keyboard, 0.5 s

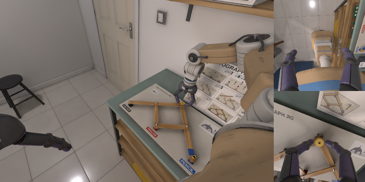R 263 569 526, 0 100 0, 85 0 -52, 33, tips 0 -25 146, 0 24 146. L -211 286 87, 0 100 -1, 76 0 65, 126, tips 0 75 146, 0 -74 147. Base. Head -40 42. Camera 636, 0 67 74, 100 0 0

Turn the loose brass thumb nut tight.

R> q19 x24 thumb 0 6 0 index 0 -5 0
